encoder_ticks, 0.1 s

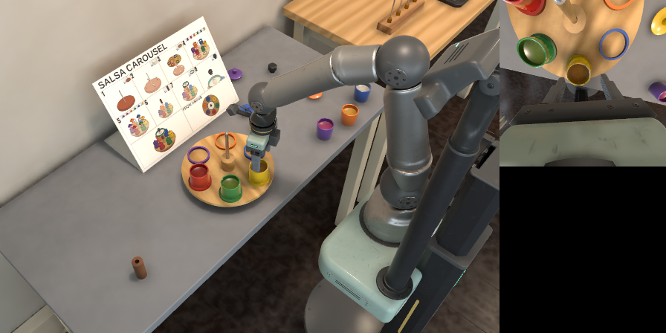R joints -41 8 -24 125 5 47 -5, 397 125 128, 0 0 -100, 35 -94 0, 68. Torso joints 468. Base. Camera -180 816 1203, 42 -47 -78, -74 -67 0
1579,2143,1780,3474,2100,2581,1986,68,468,0,0,2048

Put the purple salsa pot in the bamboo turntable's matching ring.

1604,2101,1754,3481,2078,2614,2020,68,468,0,0,2048
